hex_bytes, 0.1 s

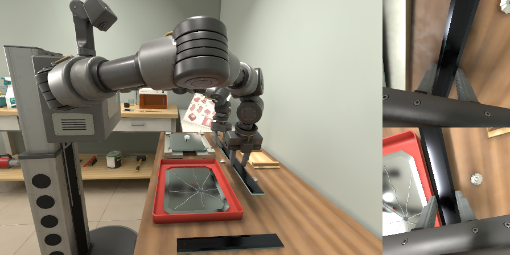R 176 280 585, -2 97 26, 100 0 9, 35. L 180 347 985, 0 100 0, 100 0 10, 35. Base. Camera 366, 1 26 97, 100 -4 0

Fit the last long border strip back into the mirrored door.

942734816800800800FFF7F87B16F1800800800FFF800800800
